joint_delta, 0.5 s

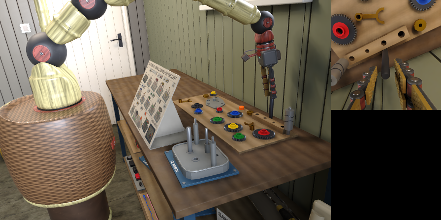R joints -6 50 18 51 -2 50 14, 856 79 143, 17 -2 -99, 11 99 0, 32. Torso joints 252. Base. Camera 428 -911 494, -1 93 -36, 99 -3 -10

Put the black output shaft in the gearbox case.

R500503501499499496501475 B500500500
